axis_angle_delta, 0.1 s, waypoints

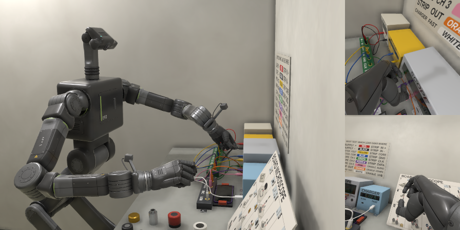R 563 -333 938, 54 64 -54, 71 0 71, 10, tips 18 29 107, 18 64 108, 7 44 74, -10 40 66, -22 39 59. L 635 116 886, 64 -25 -73, -4 -96 29, 10, tips 17 -30 106, 17 -65 108, 6 -44 74, -10 -40 66, -22 -39 59. Base. Camera 836 -1212 1339, -34 92 -21, 94 34 -5

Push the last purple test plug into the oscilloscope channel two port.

right position: -0.1 0.0 0.0; gripper: 1.0; thumb: 0.0 0.0 0.0; index: 0.0 0.0 0.0; middle: 0.0 0.0 0.0; ring: 0.0 0.0 0.0; little: 0.1 0.0 -0.1
left position: 1.0 -0.9 7.5; rotation: 0.35 -0.30 -0.89 11.9; gripper: 1.1; index: 0.0 0.0 0.0; middle: 0.0 0.0 0.0; ring: 0.0 0.0 0.0; little: 0.0 0.0 -0.1
base: 0.0 0.0 -0.1
